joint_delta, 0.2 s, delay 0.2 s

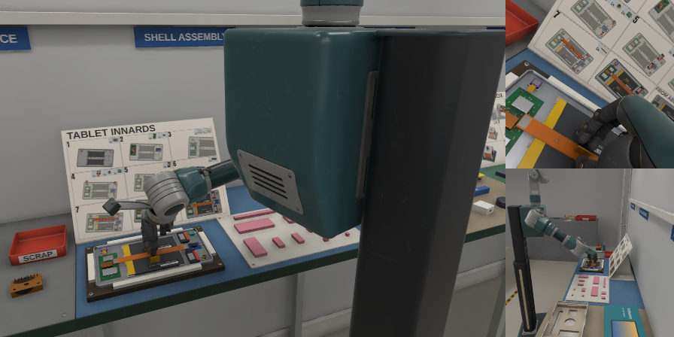R joints 56 14 -95 99 13 -92 107, 489 79 34, 11 3 -99, 96 -28 9, 12, tips 15 34 124, 24 61 125, 7 61 125, -10 41 63, -21 39 56. Torso joints 760. Base. Camera -290 382 530, 74 -57 -35, -61 -79 0

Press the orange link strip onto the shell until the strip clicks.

R522522530560525456480501t500501500i500500500m500499500r500500503l500500503 B500500500
